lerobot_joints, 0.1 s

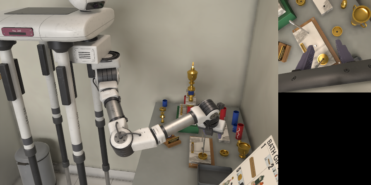R joints 70 64 -78 105 -92 83 -40, 744 -43 143, 17 50 -85, 95 -32 0, 52. Torso joints 666. Base. Camera 625 -1096 856, -19 88 -44, 98 20 -3
{"j1.pos": 69.6, "j2.pos": 64.5, "j3.pos": -77.7, "j4.pos": 105.2, "j5.pos": -92.0, "j6.pos": 82.9, "j7.pos": -39.9, "grip.pos": 48, "t1.pos": 665.8, "forward.pos": 0.0, "left.pos": 0.0, "turn_left.pos": 0.0}

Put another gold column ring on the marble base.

{"j1.pos": 61.9, "j2.pos": 65.0, "j3.pos": -77.9, "j4.pos": 95.6, "j5.pos": -90.0, "j6.pos": 82.8, "j7.pos": -50.2, "grip.pos": 49, "t1.pos": 665.8, "forward.pos": -0.2, "left.pos": 0.0, "turn_left.pos": 0.0}
